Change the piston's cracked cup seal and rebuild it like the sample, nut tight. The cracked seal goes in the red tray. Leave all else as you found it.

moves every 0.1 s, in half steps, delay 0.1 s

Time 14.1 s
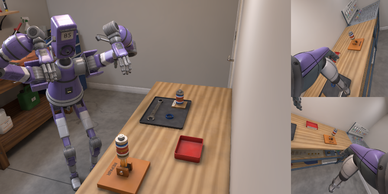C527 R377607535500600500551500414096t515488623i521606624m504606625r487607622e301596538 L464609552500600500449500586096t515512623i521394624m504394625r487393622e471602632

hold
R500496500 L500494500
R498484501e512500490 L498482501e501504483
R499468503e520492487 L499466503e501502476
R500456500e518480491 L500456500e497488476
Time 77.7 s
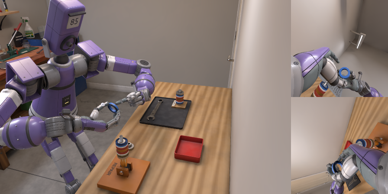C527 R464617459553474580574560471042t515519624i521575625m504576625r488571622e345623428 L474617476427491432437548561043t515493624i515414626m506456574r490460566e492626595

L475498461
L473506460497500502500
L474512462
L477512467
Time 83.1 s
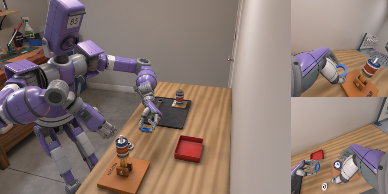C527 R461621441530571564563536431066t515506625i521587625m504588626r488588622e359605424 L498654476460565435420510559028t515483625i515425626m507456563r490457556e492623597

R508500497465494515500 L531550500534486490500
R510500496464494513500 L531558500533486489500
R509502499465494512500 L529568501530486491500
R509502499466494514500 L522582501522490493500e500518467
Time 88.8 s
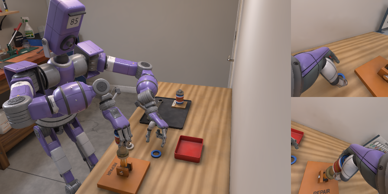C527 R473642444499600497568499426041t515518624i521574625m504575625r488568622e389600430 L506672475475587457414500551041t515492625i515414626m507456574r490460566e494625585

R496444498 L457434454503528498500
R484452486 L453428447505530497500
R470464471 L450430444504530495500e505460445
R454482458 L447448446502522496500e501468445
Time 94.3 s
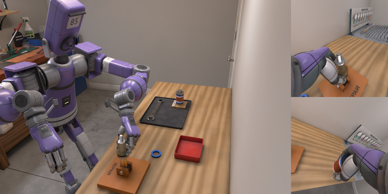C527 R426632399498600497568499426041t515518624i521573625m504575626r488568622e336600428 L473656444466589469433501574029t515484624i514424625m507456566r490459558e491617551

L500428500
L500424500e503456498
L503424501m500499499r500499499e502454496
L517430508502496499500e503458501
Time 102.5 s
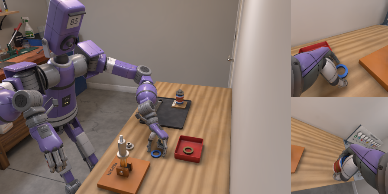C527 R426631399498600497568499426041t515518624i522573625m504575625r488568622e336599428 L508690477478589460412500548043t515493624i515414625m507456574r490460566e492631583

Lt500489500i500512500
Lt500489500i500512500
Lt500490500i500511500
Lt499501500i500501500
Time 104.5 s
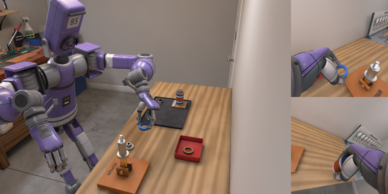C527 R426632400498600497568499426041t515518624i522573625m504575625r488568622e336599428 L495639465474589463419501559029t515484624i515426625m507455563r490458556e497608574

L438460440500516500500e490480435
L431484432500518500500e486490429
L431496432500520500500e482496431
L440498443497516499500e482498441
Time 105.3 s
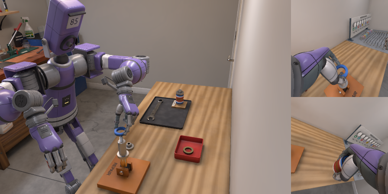C527 R426632399498600497568499426041t515518624i522573625m504575625r488568622e336599428 L473632444466589470433500575029t515484624i515426625m507455563r490457556e492603550

hold
hold
hold
L502520499
L501538497
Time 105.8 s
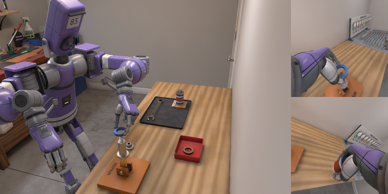C527 R426631399498600497568499426041t515518624i522573625m504575625r488568622e336599428 L473632444466589469433501575029t515484624i515426625m507455563r490457556e491603549

L501544497498500501500
L499538498
L500524500
hold
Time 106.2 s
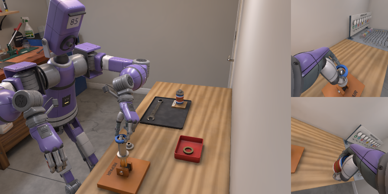C527 R426632399498600497568499426041t515518624i522573625m504575625r488568622e336599428 L473641443466589469433501575029t515484624i515426625m507455563r490457556e492608550

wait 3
L501500502
L501502502
L501504502
L500504500
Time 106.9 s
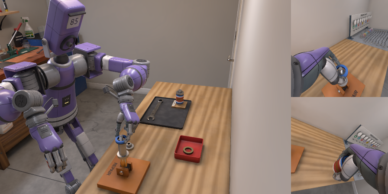C527 R426631399498600497568499426041t515518624i522573625m504575625r488568622e336599428 L473641443466589469433501575029t515484624i515426625m507455563r490457556e492609550

L500504500
L500504500
L500504500
L500504500
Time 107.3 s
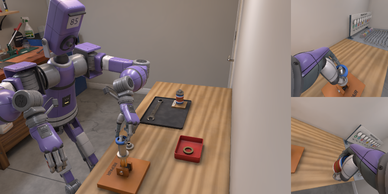C527 R426631399498600497568499426041t515518624i522573625m504575625r488568622e336599428 L474642443466589469433501575029t515484624i515426625m507455563r490457556e492609550

L500504500
L500506500
L500506500
hold
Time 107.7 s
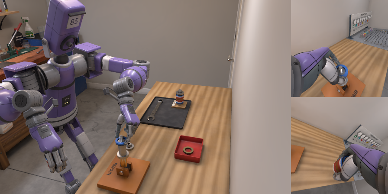C527 R426631399498600497568499426041t515518624i522573625m504575625r488568622e336599428 L474643443466589469433501575029t515484624i515426625m507455563r490457556e491610550

hold
hold
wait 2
L500518500
L500536500e499512503
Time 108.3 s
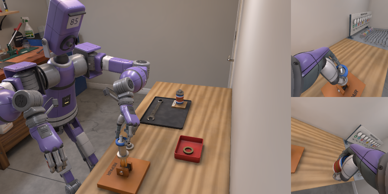C527 R426631399498600497568499426041t515518624i522573625m504575625r488568622e336599428 L473643443466589469433501575029t515484624i515426625m507455563r490457556e491610550

L500548500
L500546500
L500544500
L500536500
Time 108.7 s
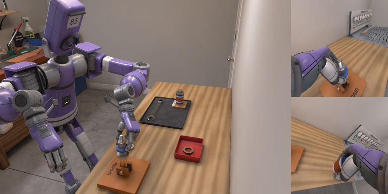C527 R426632399498600497568499426041t515518624i522573625m504575625r488568622e336599428 L473653443466589469433501575029t515484624i515426625m507455563r490457556e491614551

L498522501
hold
L500500500
hold
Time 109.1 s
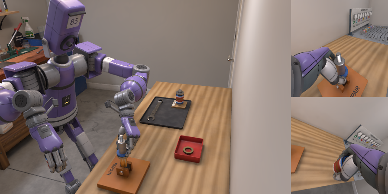C527 R426631399498600497568499426041t515518624i522573625m504575625r488568622e336599428 L473657443466589469433501575029t515484624i515426625m507455563r490457556e491617551

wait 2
Lt501494499i501506499
Lt499500500i500501500
Rt502520496i498488497m501492498 Lt500501500i500499500
Lt500501500i500498500
Lt500502500i500498500
Lt500503500i500498500
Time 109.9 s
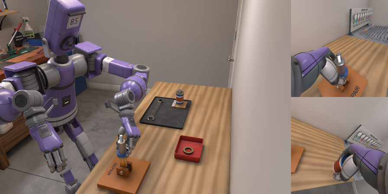C527 R426631399498600497568499426041t516518624i520573625m504575625r488568622e336599428 L473657443466589469433501575032t515486624i515424625m507455563r490457556e491617551

Lt500507500i500491500m500501504r500501504
Lt500505500i500492500m500501506r500502506
Lt500502500m500500506r500502507
Lm500500506r500501505
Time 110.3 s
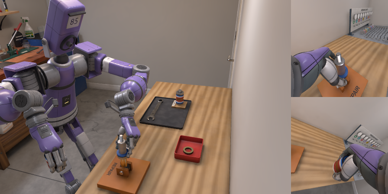C527 R426631399498600497568499426041t516518624i520573625m504575625r488568622e336599428 L473657443466589469433501575041t515492624i515416626m507456566r490459560e491617551

R504498502 L511494510m500500505r500500504
R511498510 L531486527m500501504
R519498519 L548480543
R526498526 L559474553e522478557
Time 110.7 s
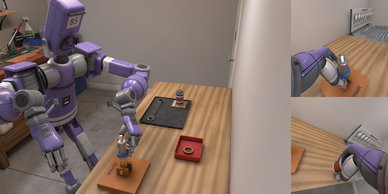C527 R427631400499600497568499426041t516518624i520573625m504575625r488568622e337599428 L476656446466589469433501574041t515492624i515415625m507456573r490459565e492617554

R534498531 L549486563505498497500e520478561
R541496535t500520496i500489498 L525510574511494491500e513488558
R548496543 L502530582516492485500
R556498552 L483550586520490480500
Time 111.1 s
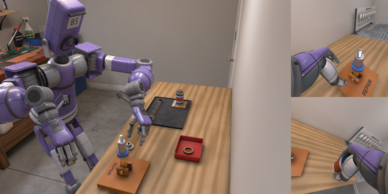C527 R434631407498600497568499426041t516518624i520573625m504575625r488568622e343599426 L486654460470591471432500573041t515492624i515415625m507457574r490459566e496613567

R559498555 L476558586522488479500
R562496558 L473558585524488478500
R563496559 L474558583524488478500
R565496558 L476556581522488479500e499512510
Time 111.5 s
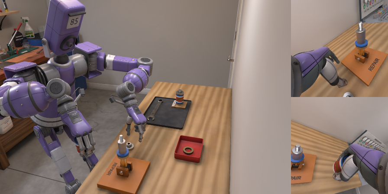C527 R446631419498600497568499426041t515518624i521573625m504575626r488568622e357597425 L482666479486598484426500567041t515492624i515415625m507457574r490459566e496615575

R565496558e575486507 L478548570519490481500e499510506
R562496558e573486511 L484534550513494487500
R560496557e573488515 L489522528509496492500
R557498554e570494517 L496510512
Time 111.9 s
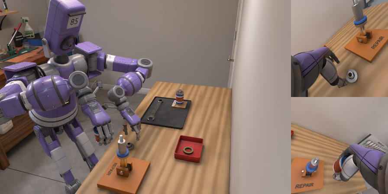C527 R460630432498600497567499426041t515518624i521573625m504575626r488568622e373595426 L478676494500600497421502562041t515492624i515415625m507457574r490459566e496618577

R549498545e558494518
R540510537e548498517
R529518527
R517530515
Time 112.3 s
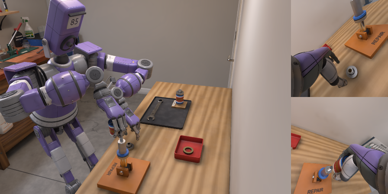C527 R471631442498600497568499426041t515518624i521573625m504575626r488568622e387594430 L478677496502600499421502561041t515492624i515415625m507457574r490459566e496619576

R507540507
R502538503
R500532500
R499522498 L500500500
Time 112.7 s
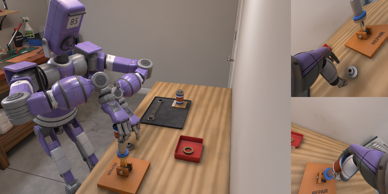C527 R473638444498600497568499426041t515518624i521573625m504575626r488568622e389597431 L477677496502600499421502561041t515492624i515415625m507457574r490459566e495619576

R500514500
hold
R500500500
hold
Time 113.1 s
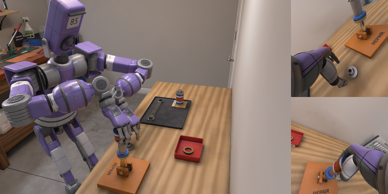C527 R473642444498600497568499426041t515518624i521573625m504575626r488568622e389599431 L477677496502600499421502561041t515492624i515415625m507457574r490459566e495619576

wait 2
R500500500
R501502502
hold
R501502502
R500502500
R500502500
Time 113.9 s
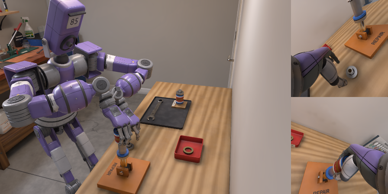C527 R474642444498600497568499426041t515518624i521573625m504575626r488568622e389599431 L477677496502600499421502561041t515492624i515415625m507457574r490459566e495619576

R500502500
R500502500
R500502500
R500504500
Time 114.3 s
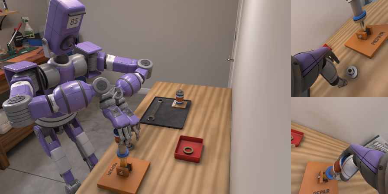C527 R474643444498600497568499426041t515518624i521573625m504575626r488568622e389600431 L477677496502600499421502561041t515492624i515415625m507457574r490459566e495619576

R500504500
R500504500
R498504501
hold
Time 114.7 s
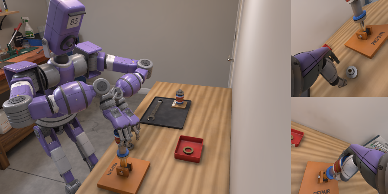C527 R474644444498600497568499426041t515518624i521573625m504575626r488568622e389600431 L477677496502600499421502561041t515492624i515415625m507457574r490459566e495619576

R500502500
R500504500
R500504500
R500504500
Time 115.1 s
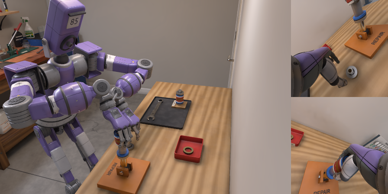C527 R474644444498600497568499426041t515518624i521573625m504575626r488568622e389601431 L477677496502600499421502561041t515492624i515415625m507457574r490459566e495619576

hold
hold
hold
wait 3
R500514500
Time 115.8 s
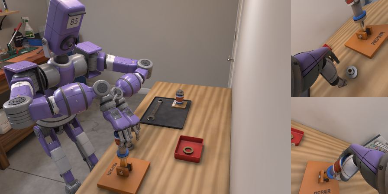C527 R474645444498600497568499426041t515518624i521573625m504575626r488568622e389601430 L477677496502600499421502561041t515492624i515415625m507457574r490459566e495619576

R500528500
R498534501
R498532501
R500532500
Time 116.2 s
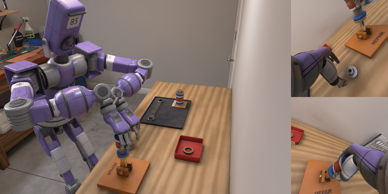C527 R474649444499600497568499426041t515518624i521573625m504575626r488568622e389603430 L477677496502600499421502561041t515492624i515415625m507457574r490459566e495619576

R500530500
R500516500
hold
R500500500
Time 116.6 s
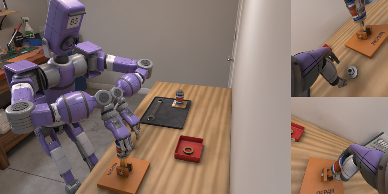C527 R474656444498600497568499426041t515518624i521573625m504575626r488568622e389606430 L477677496502600499421502561041t515492624i515415625m507457574r490459566e495619576

hold
hold
hold
Rt501510499i500494499m500496499 Lt500501500i500499500
Rt500499500i500499500m500499500
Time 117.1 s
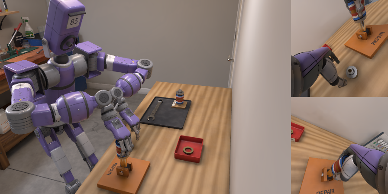C527 R474656444498600497568499426041t515518624i521573625m504575626r488568622e389606430 L477677496502600499421502561041t515492624i515415625m507457574r490459566e495619576

Ri500501500m500501500r500501500
Rt500499500i500502500m500502500r500502500
Rt500499500i500502500m500503500r500503500
Rt500498500i500503500m500503500r500504500
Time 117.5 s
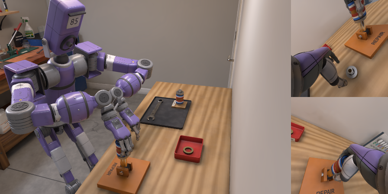C527 R474656444498600497568499426045t515516624i521575625m504576626r488569622e389606430 L477677496502600499421502561042t515492624i515414625m507457574r490459566e495619576

Rt500493500i500508500m500507500r500512500
Rt500492500i500510500m500508500r500514500
Rr500512499
hold
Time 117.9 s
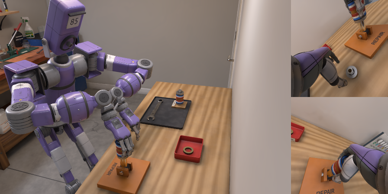C527 R474656444498600497568499426058t515510625i521583625m504584626r488581622e389606430 L477677496502600499421502561042t515492624i515414625m507457574r490459566e495619576

hold
Rr500501500
R500486500 L494508494
R500458500 L486522481
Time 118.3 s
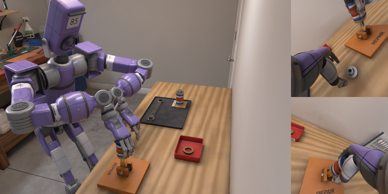C527 R474656444498600497568499426064t515507624i521586625m504586626r487587621e389606430 L477677496502600499421502561042t515492624i515414625m507457574r490459566e495619576

R500430500 L483534477
R500412500 L488538484
R494408494 L492540491
R480420484 L498538497
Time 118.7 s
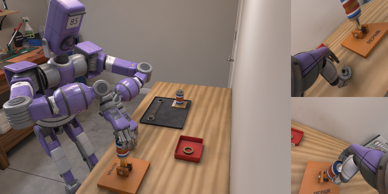C527 R474645444499600497568499426064t515507624i521586625m504586626r487587621e389600431 L475682492502600499421502561042t515492624i515414625m507457574r490459566e494623571

R470444471 L500528500
R465476463 L500512500e501500497
R471498469
R486502485
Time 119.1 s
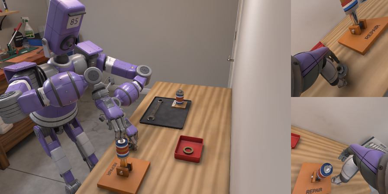C527 R469630440499600497568499426064t515507624i521586625m504586626r487587621e383595429 L474689492502600499421502561042t515492624i515414625m507457574r490459566e493626571

L500498500
hold
R500502500
hold
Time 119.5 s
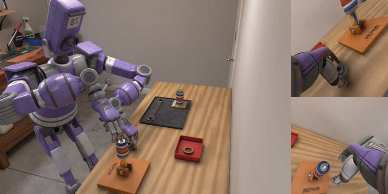C527 R466630437498600497568499426064t515507624i521586625m504586626r487587621e381595428 L474689492502600499421502561042t515492624i515414625m507457574r490459566e493626570

hold
hold
Lt500494500i500505500
Lt500489500i500511500
Lt500488500i500512500
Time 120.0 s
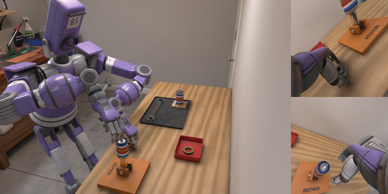C527 R466631437498600497568499426064t515507624i521586625m504586626r487587621e381595428 L474689492502600499421502561037t515489624i515417625m507457574r490459566e493626570

Lt500490500i500511500
Lt500502500i500502500
Lt500497499i501507499m500500499r500500499
Lt501490498i502512497m500500497r500500497
Lt501486498i502514497
